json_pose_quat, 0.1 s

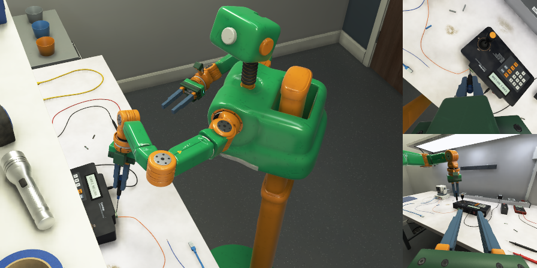R 316 -40 187, 32 94 -10, 94 -33 -9, 35. L 332 303 146, 7 23 -97, 99 6 8, 12. Camera -226 1249 1353, 23 -70 -68, -94 -35 4
{"right": {"position": [0.316, -0.040, 0.187], "rotation": [0.414, -0.623, -0.402, -0.528], "gripper": 0.035}, "left": {"position": [0.332, 0.303, 0.146], "rotation": [0.056, -0.677, -0.726, -0.108], "gripper": 0.012}}

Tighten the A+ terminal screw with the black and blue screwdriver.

{"right": {"position": [0.316, -0.039, 0.187]}, "left": {"position": [0.335, 0.303, 0.147], "rotation": [0.080, -0.814, -0.567, -0.096], "gripper": 0.000}}
